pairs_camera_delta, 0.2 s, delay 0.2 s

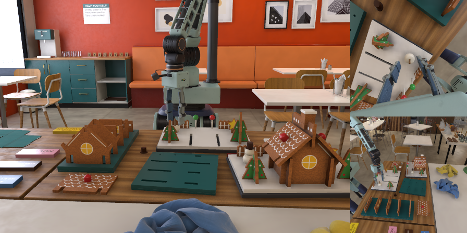R 2 4 1225, 1 97 25, -65 -18 74, 56. Base. Camera 382, -1 -97 -24

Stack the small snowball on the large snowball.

position x=+66 y=-43 z=-37 rotation rx=+0.4 ry=+0.1 rz=-0.2 grip=-12 | base forward=+0 left=+0 turn_left=+0.0
